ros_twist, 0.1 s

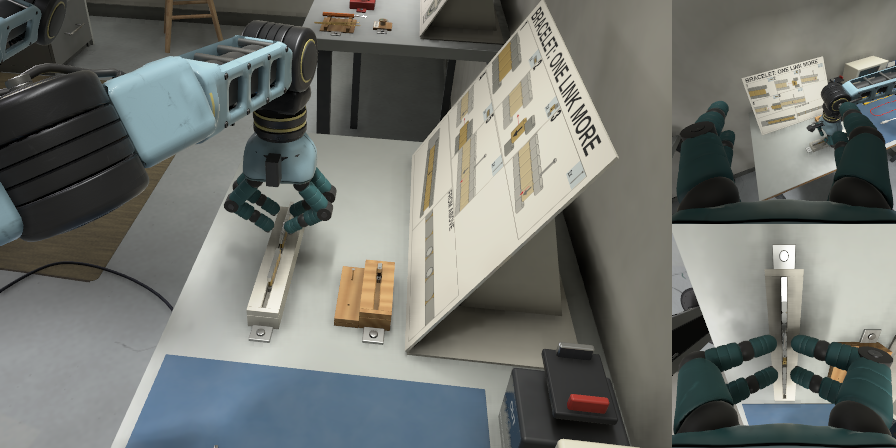R 480 88 48, -1 -4 -100, 97 -22 0, 12, tips 19 -14 109, 19 14 109, -19 14 109, -19 -14 109. L 387 309 393, 84 -46 -30, -51 -85 -15, 112, tips 19 66 131, 19 -66 131, -19 -66 131, -19 66 131. Base. Camera 461 -543 527, 11 79 -60, 99 -11 3

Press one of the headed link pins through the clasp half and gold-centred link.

right_twist: {linear: {x: 0.000, y: 0.000, z: 0.000}, angular: {x: 0.00, y: 0.00, z: 0.00}}
right_gripper: {position: 0.011}
right_thumb: {thumb_x: 0.000, thumb_y: 0.000, thumb_z: 0.000}
right_index: {index_x: 0.000, index_y: 0.000, index_z: 0.000}
right_middle: {middle_x: 0.000, middle_y: 0.000, middle_z: 0.000}
right_ring: {ring_x: 0.000, ring_y: 0.000, ring_z: 0.000}
left_twist: {linear: {x: 0.000, y: 0.000, z: 0.000}, angular: {x: 0.00, y: 0.00, z: 0.00}}
left_gripper: {position: 0.112}
left_thumb: {thumb_x: 0.000, thumb_y: 0.000, thumb_z: 0.000}
left_index: {index_x: 0.000, index_y: 0.000, index_z: 0.000}
left_middle: {middle_x: 0.000, middle_y: 0.000, middle_z: 0.000}
left_ring: {ring_x: 0.000, ring_y: 0.000, ring_z: 0.000}
cmd_vel: {linear: {x: 0.000, y: 0.000}, angular: {z: 0.00}}
